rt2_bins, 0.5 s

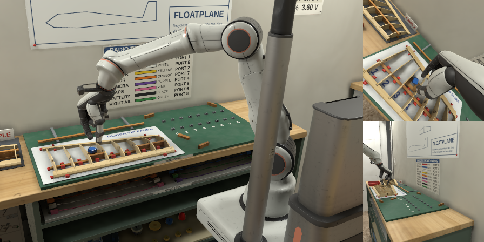R 528 412 84, -12 -4 -99, 95 27 -12, 18, tips 21 39 177, 21 94 179, 9 62 105, -14 57 94, -30 56 85. Camera -654 720 669, 80 -45 -40, -47 -88 4

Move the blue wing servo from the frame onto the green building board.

0 130 136 116 128 129 129 223 128 128 128 129 128 128 128 128 128 128 128 128 128 128 128
